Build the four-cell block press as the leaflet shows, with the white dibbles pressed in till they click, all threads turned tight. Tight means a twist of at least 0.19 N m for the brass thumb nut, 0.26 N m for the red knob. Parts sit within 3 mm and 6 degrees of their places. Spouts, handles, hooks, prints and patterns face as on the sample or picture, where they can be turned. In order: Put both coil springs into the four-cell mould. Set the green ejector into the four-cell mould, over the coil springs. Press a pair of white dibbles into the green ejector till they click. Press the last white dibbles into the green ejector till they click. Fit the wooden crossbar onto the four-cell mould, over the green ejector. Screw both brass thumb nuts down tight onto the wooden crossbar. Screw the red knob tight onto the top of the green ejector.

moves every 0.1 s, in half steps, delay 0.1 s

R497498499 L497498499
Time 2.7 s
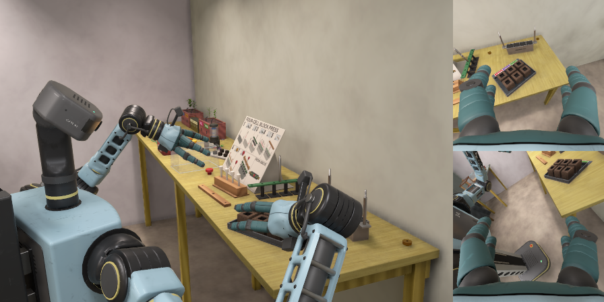C514 R518588449462546580588544517112t519434631i519566631m481566631r481434631e501616364 L479576561587547510507508401112t519566631i519434631m481434631r481566631e381606568

R497496499 L497496499
R497490499e500490500 L497490499e500492500
R497482499e500482500 L497482499e500484500
R497470499e500470500 L497472499e500472500
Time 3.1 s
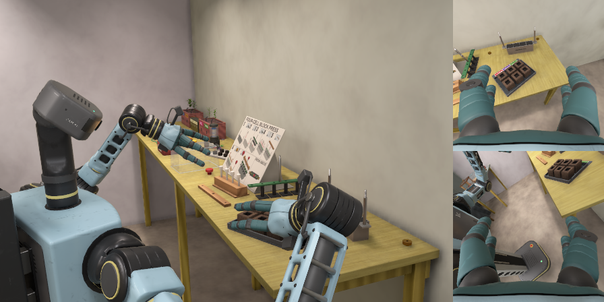C514 R518587449462546580588544516112t519434631i519566631m481566631r481434631e501615364 L479575561587547510507508401112t519566631i519434631m481434631r481566631e381606568

R497462499e500462500 L497462499e500462500
R497452499e502452499 L497452499e500454500
R497442499e504446500 L497442499e504448500
R497440499e504442500 L497440499e505446502
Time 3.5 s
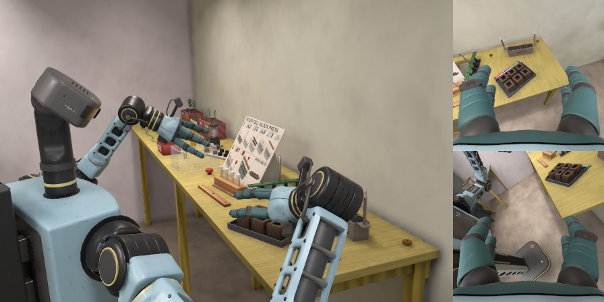C514 R518580449462546580588544516112t519434631i519566631m481566631r481434631e501609364 L479568561587547510507508401112t519566631i519434631m481434631r481566631e381600568

R497444499e503446501 L497444499e504448500
R498446501e502446499 L496446500e502448499
R497446499e501448502 L496446500e500450500
R496446500e500446500 L497446499e500448500
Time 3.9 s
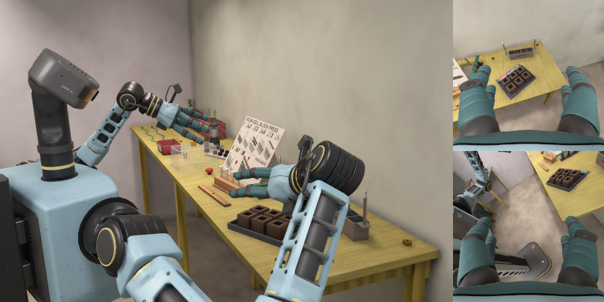C514 R518570449462546580588544516112t519434631i519566631m481566631r481434631e502600364 L479558561587547510507508401112t519566631i519434631m481434631r481566631e382590568

R496446500e500446500 L498446501e500448500
R497446499e500446500 L497446499e500448500
R497444499e502444499 L497444499e500446500
R497450499e500448500 L497450499e500450500
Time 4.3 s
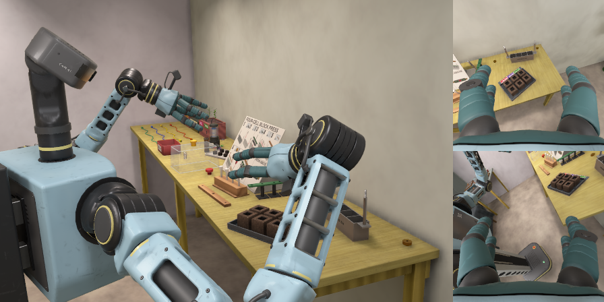C514 R518561449462546580588544516112t519434631i519566631m481566631r481434631e502590364 L479549561587547510507508401112t519566631i519434631m481434631r481566631e382581568

R497448499e500448500 L497450499e500450500
R497446499e500446500 L496446500e500448500
R497446499e500446500 L496446500e500448500
R496448500e500448500 L497448499e500450500
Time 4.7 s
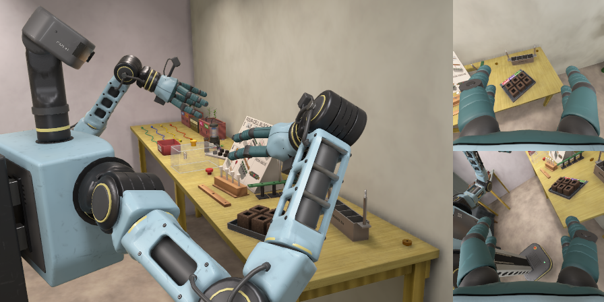C514 R518552449462546580588544516112t519434631i519566631m481566631r481434631e502581364 L479540561587547510507508401112t519566631i519434631m481434631r481566631e382572568

R496448500e500448500 L497448499e500450500
R497448499e500448500 L497448499e500448500
R497446499e500446500 L497446499e500448500
R497446499e500446500 L497446499e500448500
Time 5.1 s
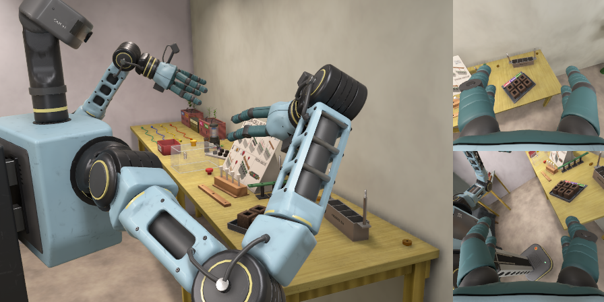C514 R518543449462546580588544516112t519434631i519566631m481566631r481434631e502572364 L479531561587547510507508401112t519566631i519434631m481434631r481566631e382563568

R497446499e500446500 L497446499e500448500
R497446499e500446500 L496446500e500448500
R497444499e502444499 L496446500e500446500
R497446499e502448499 L497448499e500450500
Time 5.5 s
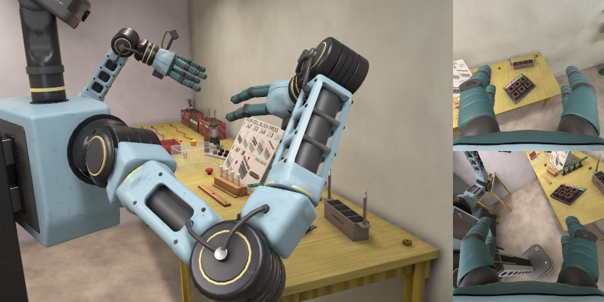C514 R518533449462546580588544516112t519434631i519566631m481566631r481434631e502561364 L479521561587547510507508401112t519566631i519434631m481434631r481566631e382551568

R496450500e500450500 L497450499e500452500
R496450500e500450500 L497448499e500450500
R497450499e500448500 L497448499e500450500
R497450499e500448500 L496450500e500450500
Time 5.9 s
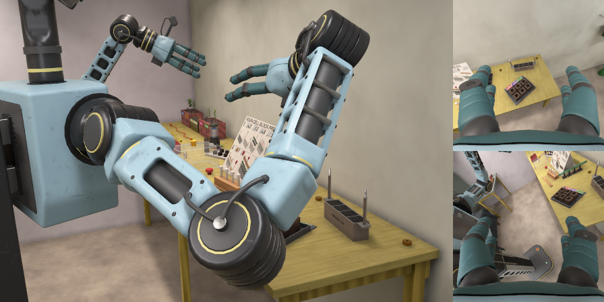C514 R518525449462546580588544516112t519434631i519566631m481566631r481434631e502554364 L480513561587547510507508401112t519566631i519434631m481434631r481566631e382545568

R497450499e500450500 L496452500e500452500
R496456500e498454501 L496456500e497456499
R496464500e496460500 L497464499e495460498
R497474499e497470499 L497474499e496470497
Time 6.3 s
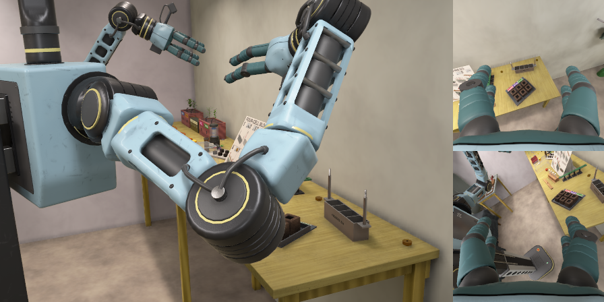C514 R518517449462546580588544517112t519434631i519566631m481566631r481434631e502546364 L479505561587547510507508401112t519566631i519434631m481434631r481566631e382536568

R497484499 L497484499
hold
hold
hold
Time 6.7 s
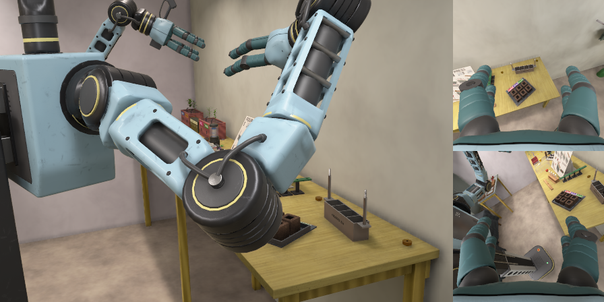C514 R518515449462546580588544517112t519434631i519566631m481566631r481434631e501542364 L479503561587547510507508401112t519566631i519434631m481434631r481566631e381533568

hold
hold
R500510504494502501500t500508500i500492500m500492500r500508500 L492512502497496504500t500492500i500509500m500509500r500491500
R504526512488506504500t500512500i500488500m500488500r500512500 L489528505495494507500t500488500i500512500m500512500r500488500
R508546521479510506500t500511500i500489500m500489500r500511500 L485552510489488514500t500489500i500512500m500512500r500488500
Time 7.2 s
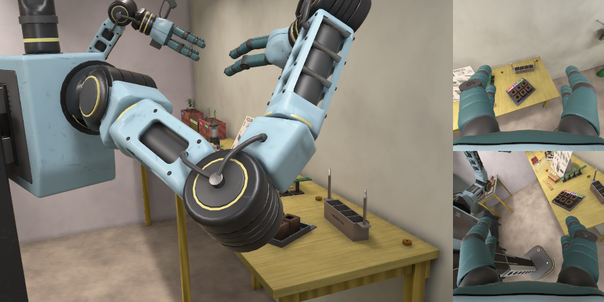C514 R518515449462547580588544516112t519436631i519564631m481564631r481436631e501542364 L479503561587548511508507401112t519564631i519436631m481436631r481564631e381533568

R512562528471514508500t500511499i500490499m500490499r500510499 L479570511486484521500t500489500i500511500m500511500r500489500
R514582536462520508500t500511500i500489500m500489500r500511500 L469590514480478528500t500489500i500511500m500511500r500489500
R515598544452526506500t500511500i500489500m500489500r500511500 L459606516478472531500t500489500i500511500m500511500r500489500
R514608549445532503500t500512500i500488500m500488500r500512500 L449616514478468536500t500489500i500511500m500511500r500489500
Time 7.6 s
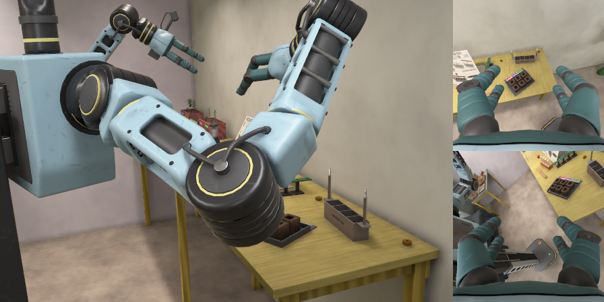C514 R520525453465558574587550502082t519452631i519550631m481550631r481450631e502539363 L476514563580558514516501401082t519549631i519450631m481450631r481550631e377535568

R513610552443534497500t500512500i500489500m500489500r500511500 L444616513477466539500t500489500i500511500m500511500r500489500
R513606552442538491500t500512500i500489500m500489500r500511500 L437616509479464538500t500489500i500511500m500511500r500489500
R514598549443542484500t500512500i500488500m500488500r500512500 L434612506480464539500t500488500i500511500m500511500r500489500
R515586548449546474500t500511500i500488500m500488500r500512500 L427608501481462539500t500488500i500512500m500512500r500488500
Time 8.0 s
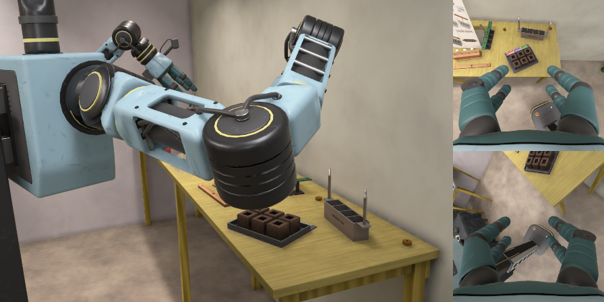C514 R524545462478579556584545469055t519466631i519537631m481537631r481463631e507526364 L467535566563575519536493407056t519535631i519463631m481463631r481537631e370537566

R515572544454548467500t500505500i500489500m500489500r500511500 L421602499484462539500t500494500i500511500m500511500r500489500
R514554538465544462500t500503500i500494500m500494500r500506500e535386579 L425590498488466535500t500495500i500506500m500506500r500494500
R514536531474538462500t500504499i500495499m500495499r500505499e528408578 L431574497491470531500t500496499i500505499m500505499r500495499
R510520524484528468500t500511497i500485495m500485495r500515495 L445554494492476524500t500488496i500516495m500516495r500484495
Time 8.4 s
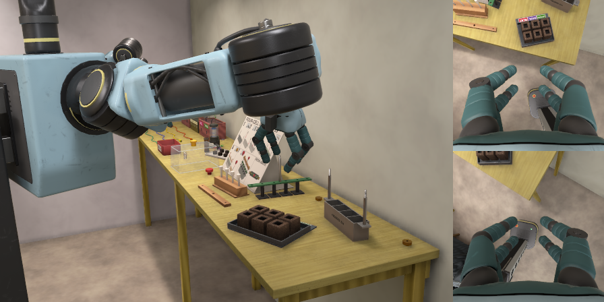C514 R527559469505594533576518438033t519476631i519525632m481525632r481475632e515505375 L454554566540589522557495418034t519525631i519475632m481475632r481525632e364537565

R508510516491522473500t500501500i500499500m500499500r500501500 L459538494496482518500t500500499i500502500m500502500r500498500
R504504509t500497501 L475522495496490511500t500503501
R503500501498506492500
hold
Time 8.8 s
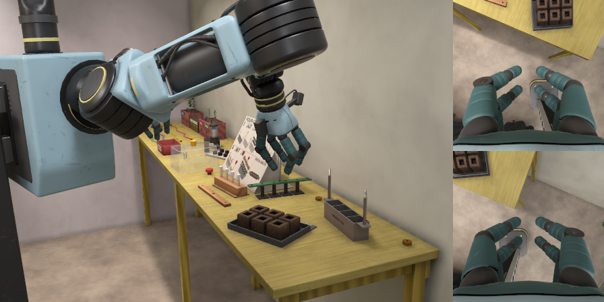C514 R530562473524594523568501426024t519479631i519520630m481520630r481480630e517495384 L446562566527594523567499426024t519521630i519480631m481481631r481519631e361537564

R499498498 Li500498500m500498500r500502500
hold
hold
hold
hold
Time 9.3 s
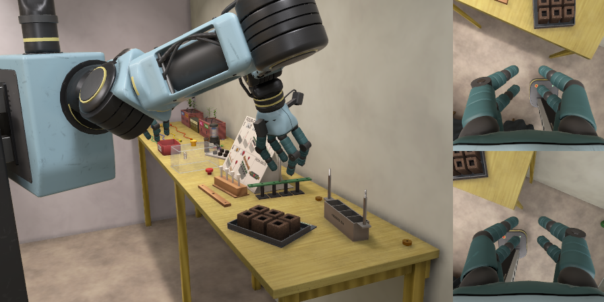C514 R530562473525594523567500426030t519477631i519523631m481523631r481477631e517495385 L446562566526594523567499426030t519523631i519477631m481477631r481523631e361537564

L498498496
R497498495 L496498496
hold
L496498497
R496498497
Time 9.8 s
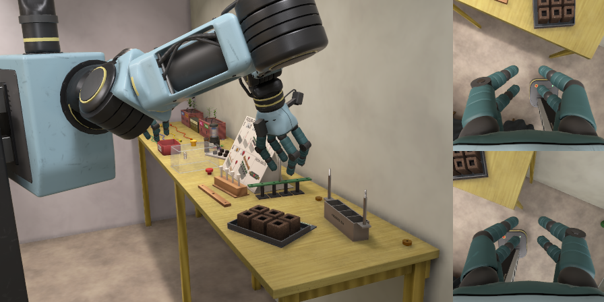C514 R530562473526594523567500426030t519477631i519523631m481523631r481477631e517495385 L446562565526594523567499426030t519523631i519477631m481477631r481523631e361537564

hold
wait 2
R500500496500502500500
R512502485503512501500
R531508464507532501500
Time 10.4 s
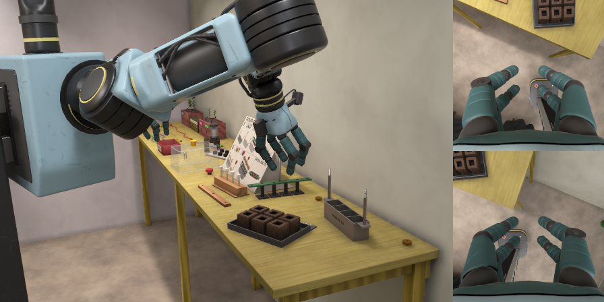C514 R530562472526594523567500425030t519477631i519523631m481523631r481477631e517495385 L446562565526594523567499426030t519523631i519477631m481477631r481523631e361537564

R553518440513558503500
R567530415518582504500
R567550401521600507500e475592428
R554570399526614512500e468614433
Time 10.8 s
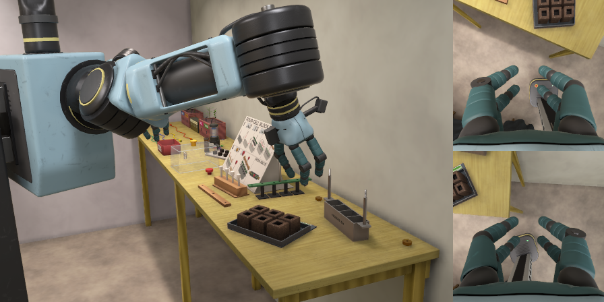C514 R539565462531593520536508407030t519477631i519523631m481523631r481477631e515503377 L446562565526594523567499426030t519523631i519477631m481477631r481523631e361537564

R530590413530620516500e462634447
R502602438533622521500e461650466
R476606474534614523500e461658493
R454600510533604521500e464652518
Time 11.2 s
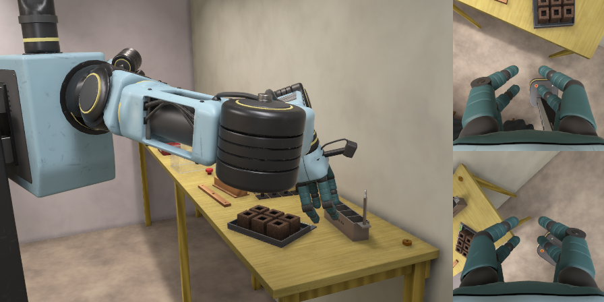C514 R545581448533593515467526409030t519477631i519523631m481523631r481477631e509526366 L446562565526594523567499426030t519523631i519477631m481477631r481523631e361537564

R441586539530588520500e468642539
R437566557527572518500e473622549
R442544558522554513500e479596551
R456526547516536510500
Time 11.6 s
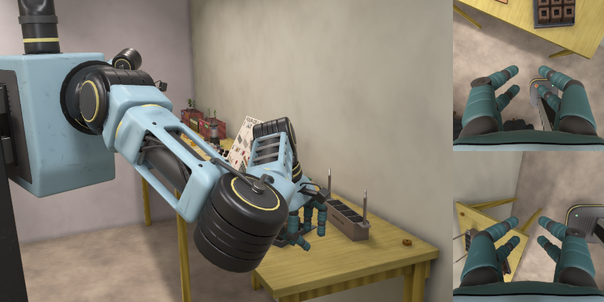C514 R536595454529594516424532444030t519477631i519523631m481523631r481477631e503551370 L446562565526594523567500426030t519523631i519477631m481477631r481523631e361537564

R473512527510520506500
R488504511
hold
hold
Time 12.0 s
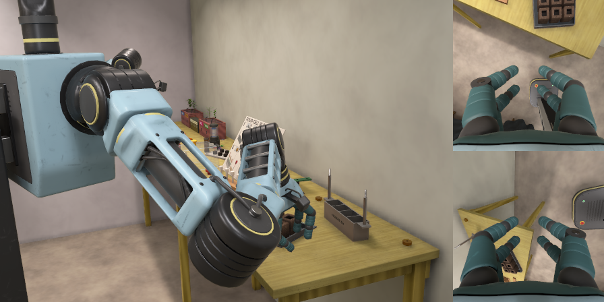C514 R531598459528595517417532456030t519477631i519523631m481523631r481477631e501559376 L446562565526594523567499426030t519523631i519477631m481477631r481523631e361537564

hold
hold
L507514487501506502500
L518534473501512502500
L531558455503522501500
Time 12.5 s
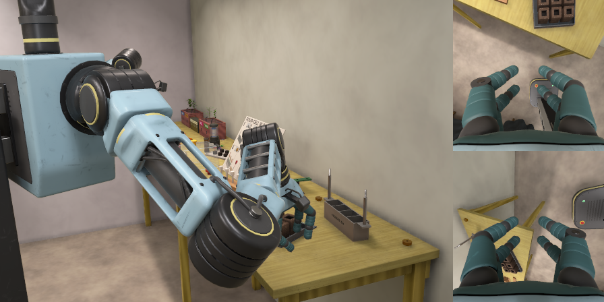C514 R531598459527595517417532455030t519477631i519523631m481523631r481477631e501559376 L446562565526594523567500425030t519523631i519477631m481477631r481523631e361538564

L541576444504530503500
L548588435504534503500
L550594430504536503500
L552596429503536501500
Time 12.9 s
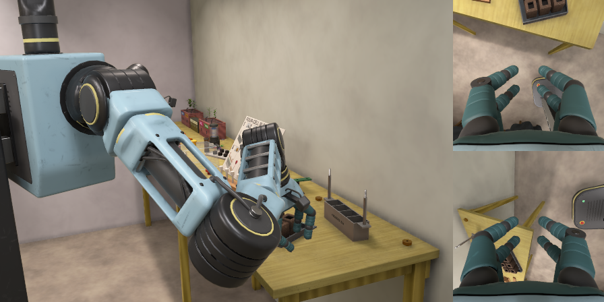C514 R531598459527595517417532455030t519477631i519523631m481523631r481477631e501559376 L453574557527594520554502416030t519523631i519477631m481477631r481523631e367544563

L552596429503536501500
L552596429503536501500
L550596430504536500500
L550596430504536500500
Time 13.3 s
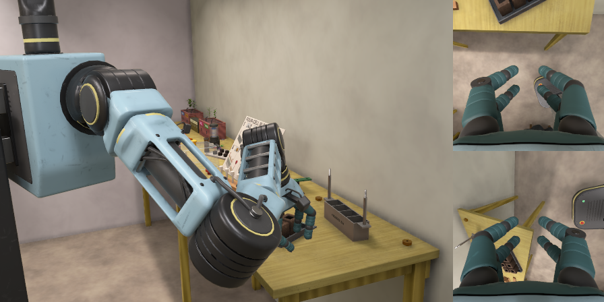C514 R532598459527595517417532455030t519477631i519523631m481523631r481477631e501559376 L462591545529594516535505407030t519523631i519477631m481477631r481523631e375553560

L548592431504534498500e544548467
L543582438504530498500e539542467
L536566451504526498500
L520542470
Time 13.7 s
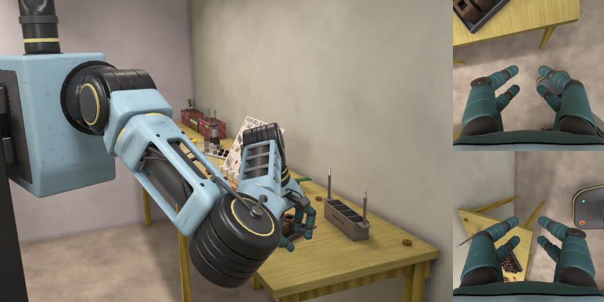C514 R532598459527595517417532455030t519477631i519523631m481523631r481477631e501559376 L472609532532594512514507401030t519523631i519477631m481477631r481523631e384562554

L508520485
hold
L497500499499502498500
hold
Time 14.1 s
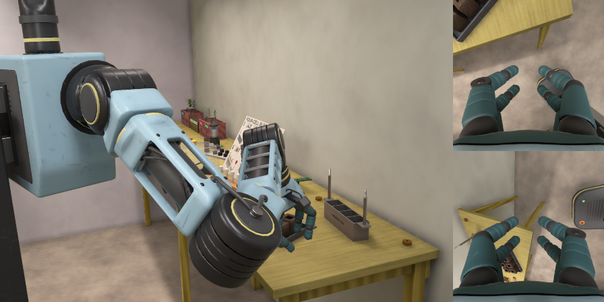C514 R532598459527595517417532455030t519477631i519523631m481523631r481477631e501559376 L474613529533594511509508401030t519523631i519477631m481477631r481523631e386563553

hold
L497498499500500500500
B501501500
B503502501
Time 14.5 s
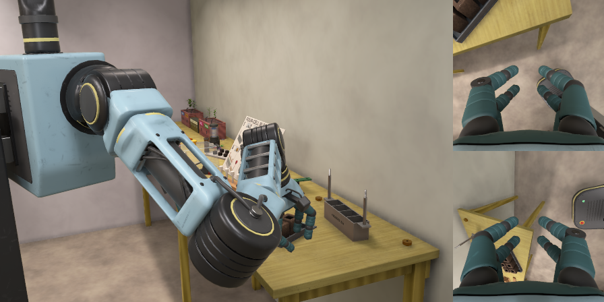C514 R532598459527595517417532455030t519477631i519523631m481523631r481477631e501559376 L474613529533594510508508401030t519523631i519477631m481477631r481523631e385563553

L498500501 B506505502
B509508502
B512511503
B515514504
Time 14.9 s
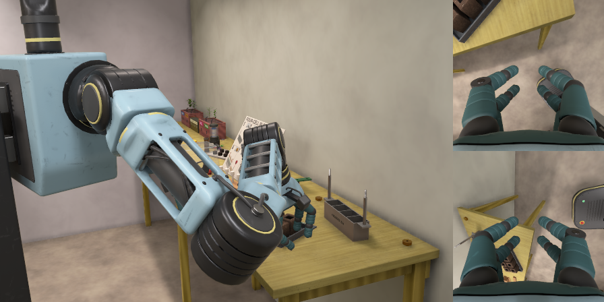C514 R532598462527595518417532455030t519477631i519523631m481523631r481477631e502559379 L474613532533594511509508401030t519523631i519477631m481477631r481523631e385563556

B518516505
B521519505
B524521506
B527524506
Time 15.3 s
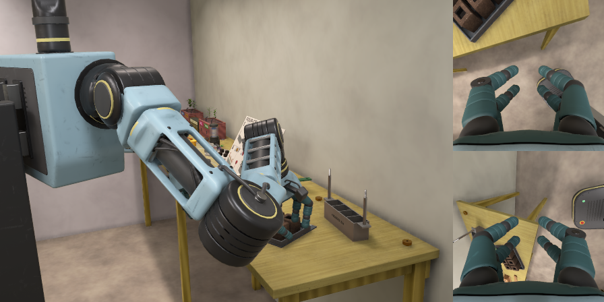C514 R533598474527595518417532454030t519477631i519523631m481523631r481477631e503559391 L474613544533594511510508401030t519523631i519477631m481477631r481523631e385563566

B529526507
B532529508
B534531509
B537533510
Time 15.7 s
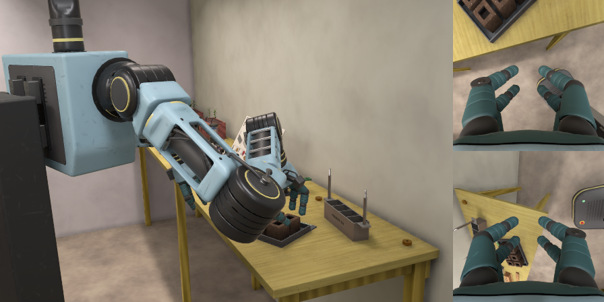C514 R534598494527595519418532452030t519477631i519523631m481523631r481477631e506559410 L474613562533594512512508401030t519523631i519477631m481477631r481523631e384563582

B539535510
B541537510
B543539511
B545540512
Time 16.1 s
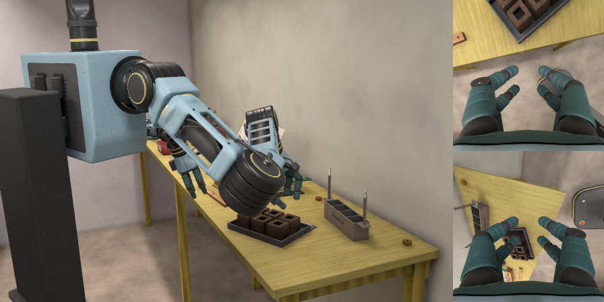C514 R534598520526595519420532450030t519477631i519523631m481523631r481477631e509559435 L472613586532594513515508401030t519523631i519477631m481477631r481523631e382563604

B547542512
B549544512
B550546513
B551546513
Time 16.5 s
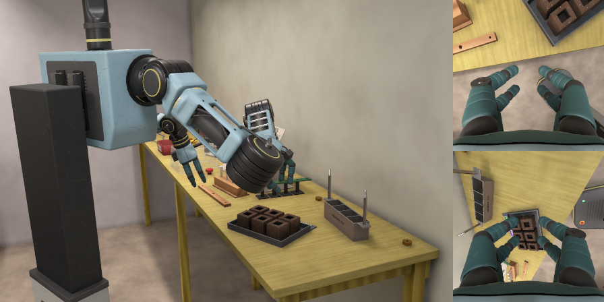C514 R534598552525595520422532447030t519477631i519523631m481523631r481477631e512559466 L470613616532594514519508402030t519523631i519477631m481477631r481523631e379563630

B552547513
B553548514
B554550514
B555550514
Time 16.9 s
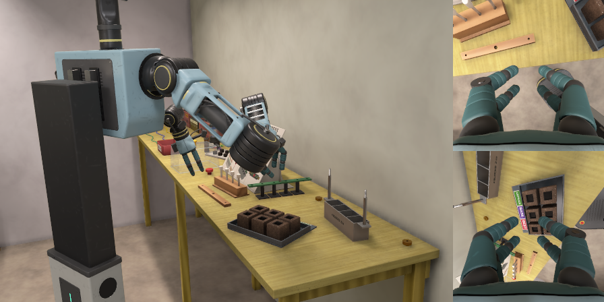C514 R532598588524595521424532444030t519477631i519523631m481523631r481477631e514559501 L465613649531594515523508403030t519523631i519477631m481477631r481523631e374563660

B556550514
B556551515
B556551514
B556551514
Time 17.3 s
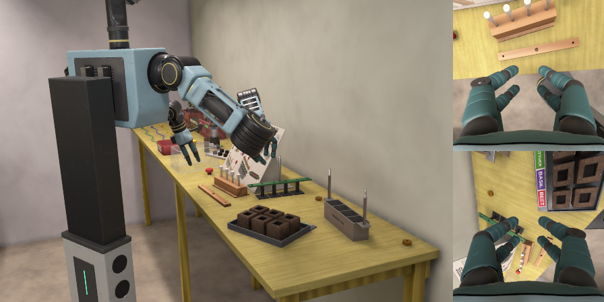C514 R529598626524595522426532440030t519477631i519523631m481523631r481477631e514559538 L459613684531594516527508404030t519523631i519477631m481477631r481523631e367563691

B556551514
B556550515
B555550514
B555549514
